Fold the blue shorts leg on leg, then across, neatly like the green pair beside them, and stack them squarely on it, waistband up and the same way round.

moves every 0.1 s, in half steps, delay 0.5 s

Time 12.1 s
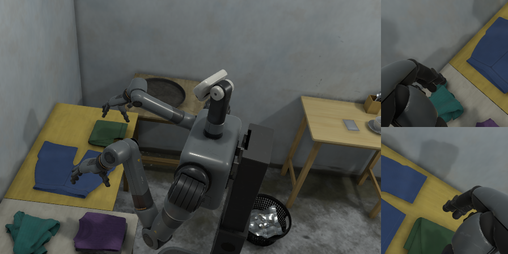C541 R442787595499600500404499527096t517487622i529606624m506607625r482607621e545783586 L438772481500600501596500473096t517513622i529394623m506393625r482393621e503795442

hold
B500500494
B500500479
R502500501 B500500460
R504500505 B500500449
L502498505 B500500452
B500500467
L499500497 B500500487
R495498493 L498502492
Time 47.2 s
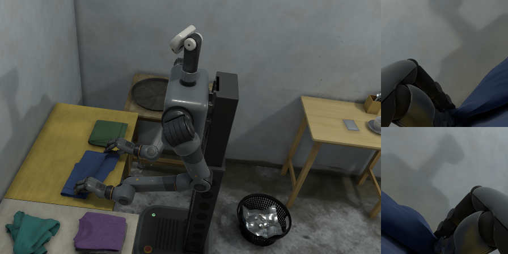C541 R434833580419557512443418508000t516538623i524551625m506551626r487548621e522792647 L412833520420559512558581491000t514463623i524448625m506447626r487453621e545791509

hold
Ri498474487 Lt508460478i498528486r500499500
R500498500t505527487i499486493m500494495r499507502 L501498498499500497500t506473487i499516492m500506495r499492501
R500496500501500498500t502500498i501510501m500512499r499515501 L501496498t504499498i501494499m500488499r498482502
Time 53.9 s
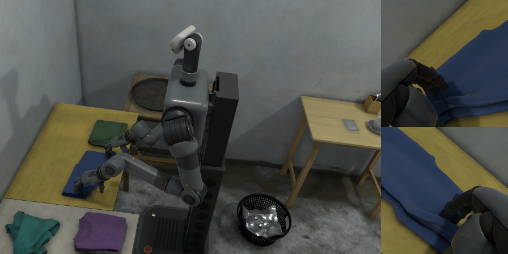C541 R447836576499600500401499514081t517498624i528595625m506595625r483595621e530793642 L425833521495600501599505486081t517502623i528405625m506405625r483405621e537793492

R519500499 L515504497
R516500500 L513504498
R514502499e503496506 L511504497
R514502499 L511504497
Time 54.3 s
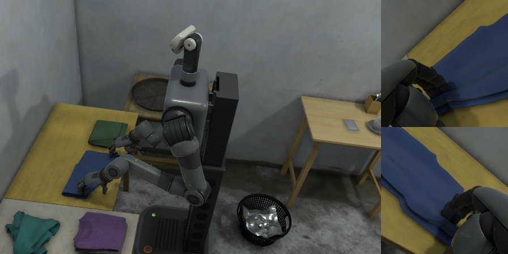C541 R452835576499600500401499514081t517498624i528595625m506595625r483595621e533792643 L429834520495600501599505486081t517502623i528405625m506405625r483405621e541791491

R512502499 L508502498
R510502499 L508502498
R509502500 L507502499
R507502499 L505502498
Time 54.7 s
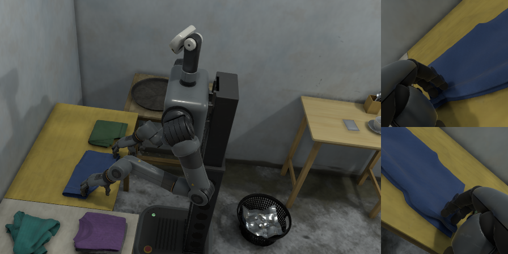C541 R456835575499600500401499514081t517498624i528595625m506595625r483595621e536791643 L432835519494600501599506486081t517502623i528405625m506405625r483405621e544790491

hold
hold
hold
hold
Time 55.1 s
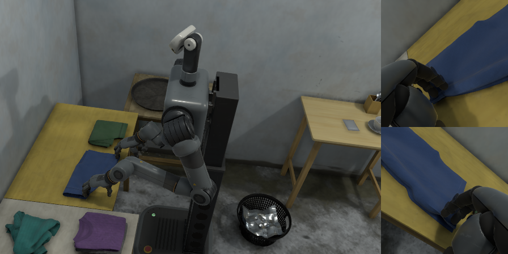C541 R459836575499600500401499514081t517498624i528595625m506595625r483595621e537791644 L434836519495600501599505486081t517502623i528405625m506405625r483405621e547788491

R500504500 L502502501
R502508501 L503506499
R502508501 L503508499
R500508500 L503506499
L502504501
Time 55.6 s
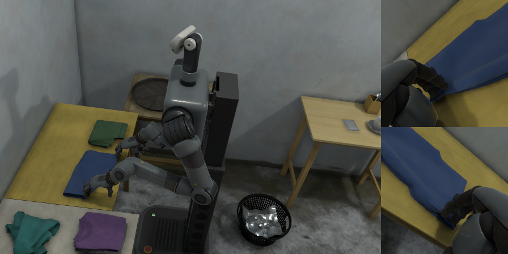C541 R460836575499600500401499514081t517498624i528595625m506595625r483595621e538790644 L435836518495600501599505486081t517502623i528405625m506405625r483405621e547788491

R500502500
hold
hold
hold
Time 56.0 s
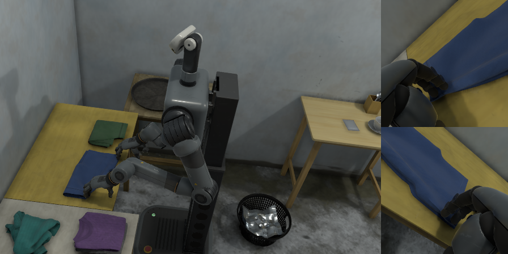C541 R460837575499600500401499514081t517498624i528595625m506595625r483595621e538790644 L435837518495600501599505486081t517502623i528405625m506405625r483405621e548788491

R500498500 L500498500
R500488500 L503488499
R500476500 L504478497
R500466500 L504468497
R500462500 L504462497
R498464499 L504466497
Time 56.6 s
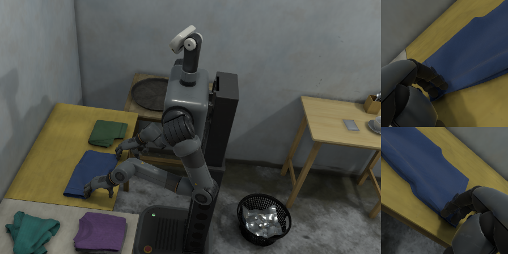C541 R460838575499600500401499514081t517498624i528595625m506595625r483595621e538790644 L435837518495600501599505486081t517502623i528405625m506405625r483405621e548788491

R500470500e492504498 L504474497
R500484500e493502501 L503484499
hold
L500500500
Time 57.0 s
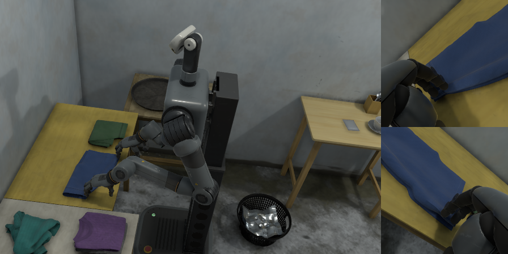C541 R460833575499600500401499514081t517498624i528595625m506595625r483595621e538790644 L436833518494600501599506486081t517502623i528405625m506405625r483405621e548787490

hold
Rt500503500i500497500m500498500r500497500
R495496497501496498500t500508500i499491500m500492500r501491500 L500494496502504501500
R489492492500492500500t500512500i499488500m500489500r501488500 L503490490501508503500
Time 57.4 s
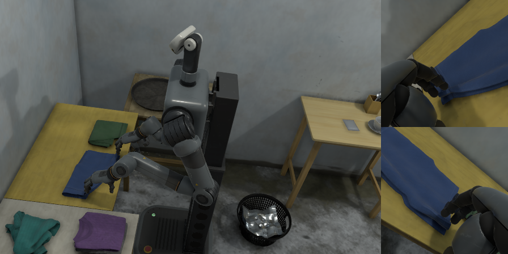C541 R460827575499600500401499514081t517498624i528595625m506595625r483595621e538791644 L437827518495600501599505486081t517502623i528405625m506405625r483405621e549787489

R484488487500488500500t500512500i499488500m500488500r501488500 L506486485503510504500
R482488483500484500500t500510500i500495500m500490500r500495500 L509482484502512505500
R478486481500482500500t500503500i500495500m500495500r500495500 L509480482502514505500
R477486483500482500500t500503500m500496500 L510478481503514506500
R475484480498480499500 L510476478504516509500
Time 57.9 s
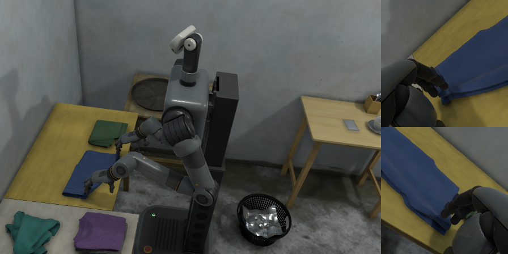C541 R460827575500600500401500514077t517500624i528593625m506594625r483593621e537791643 L437827518495600501599505485081t517502623i528405625m506405625r483405621e549787488

R474484477498478499500t501515498i499492499m500494499 L511476474502518508500e513452434
R477486479500480500500t500502500i500499500m500499500 L509480475501514507500e491422386
R482490483500484500500t500498500i500502500m500501500 L508484481503512506500e467396359
R483492484500486500500 L509488484504512505500e465398388
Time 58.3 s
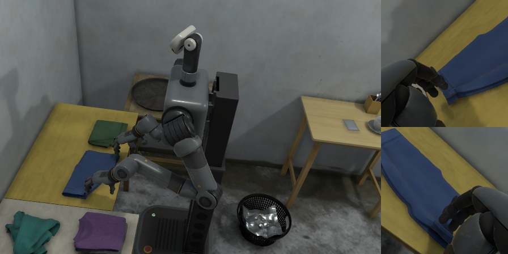C541 R455824571500600501400500502050t517513624i527580625m506580625r484581621e532792643 L438823514491600503597510476081t517502623i528405625m506405625r483405621e551783481

R480490482500484500500 L509486482503514506500e474408425
R474488477500478500500 L513482475502518508500e486402442
R468488471499472502500 L519480469504522509500e491396454
R465488468499470502500 L518480467504524509500e490396463
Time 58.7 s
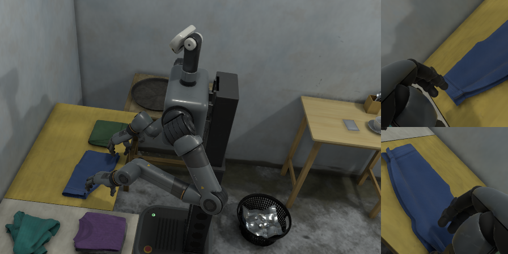C541 R450821567500600500401500486036t517522623i526574624m506575624r485578621e524793642 L441818509485599506592516465081t517502623i528405625m506405625r483405621e553771465

R468490467498472499500 L515484467504522509500e483408473
R477494474498478499500 L512488477503516506500
R483498482500484500500 L507490483503510504500
R485498485500486500500 L496484482503506506500
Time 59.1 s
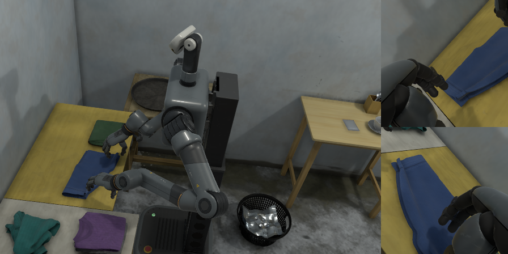C541 R445819562500600501404500473045t517516623i526578625m506578625r485578621e517794642 L443815505481598510587521455081t517502623i528405625m506405625r483405621e547749445

R485498485500486500500 L502488483503510506500e489472494
R481502476500480500500 L516494483505516503500e502486501
R470502463501472498500 L528500477504522500500e533526515
R465502456501468498500 L529498468506522501500e548534521
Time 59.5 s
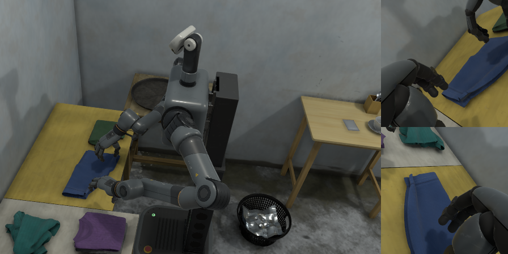C541 R439817556500600500411500454045t517516623i526578625m506578625r485578621e507794641 L446811498478596517577528443081t517502623i528405625m506405625r483405621e544729439

R464500453501466498500 L526496464505520503500e533526518
R466502454501466498500 L520492467506520506500e523516512
R466504454500468500500 L517492473506518506500e515518510
R466506452500468500500 L513494475505516503500e513522509
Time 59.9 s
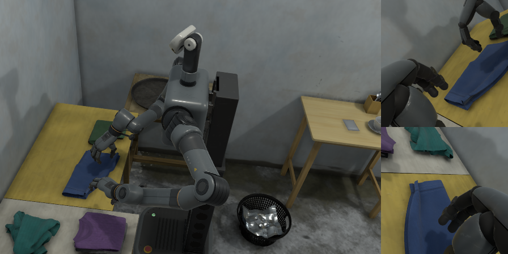C541 R436817553500600500416500445045t517516623i526578625m506578625r485578621e500792640 L447808496475595520572532439081t517502623i528405625m506405625r483405621e542723438

R468506453501468498500 L514498478504514502500e508518506
R471504457501468498500 L512498482504512502500e506516506
R472506463500470500500 L509498484504510502500e504516505
R475508466500472500500 L506498489
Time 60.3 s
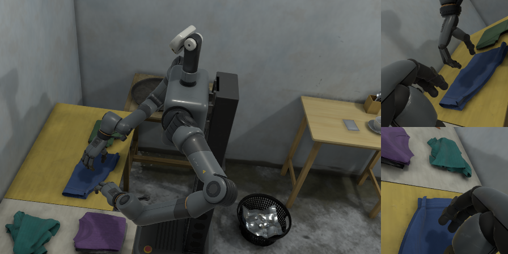C541 R427817542501600502435503424045t517516623i526578625m506578625r485578621e486789635 L453807488476593529559537429081t517502623i528405625m506405625r483405621e550729442

R476508469501472498500 L505498496502502501500
R479508471501476498500 L502500501
R481510476500484500500
R484516480499488502500
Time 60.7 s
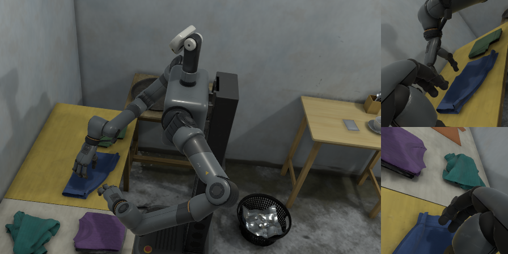C541 R420819531502600504456504410045t517516623i526578625m506578625r485578621e474783628 L456806484478591535550541424081t517502623i528405625m506405625r483405621e553733444

R486522483500492500500
R488524484500494500500
R489522487499494502500
R491520491499494502500
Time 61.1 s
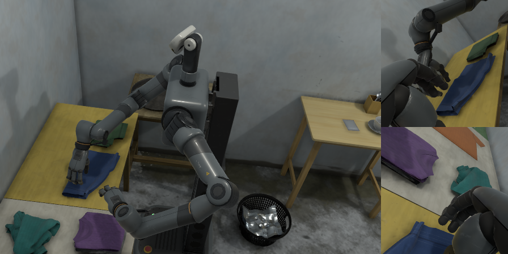C541 R415821524502600505475505403045t517516623i526578625m506578625r485578621e466778621 L457806482478590537547543423081t517502623i528405625m506405625r483405621e553734445

R493518492500496500500
R496514495
R498506499
hold
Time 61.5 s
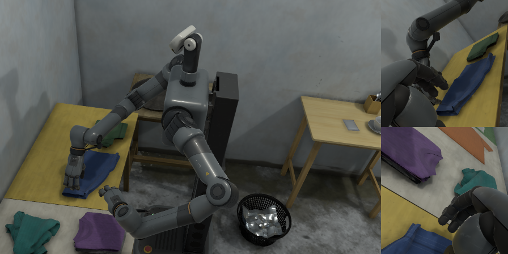C541 R412824521501600505481506402045t517516623i526578625m506578625r485578621e464775615 L457806482478590537547543423081t517502623i528405625m506405625r483405621e553734445

hold
R500504500
R500508500
R499512497
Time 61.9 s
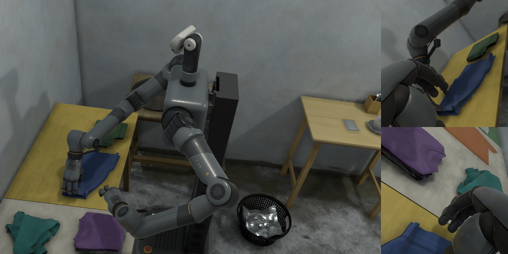C541 R410829518501600505485506401045t517516623i526578625m506578625r485578621e463774612 L457806482478590537547543423081t517502623i528405625m506405625r483405621e553734445

R499516497
R500518500
R500520500
R500522500
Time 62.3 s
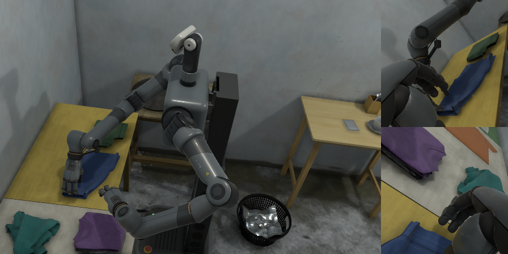C541 R410830518501600505485505401045t517516623i526578625m506578625r485578621e463774612 L457806482478590537547543423081t517502623i528405625m506405625r483405621e553734445

R500522500
R498518499
R498516499
R500514500
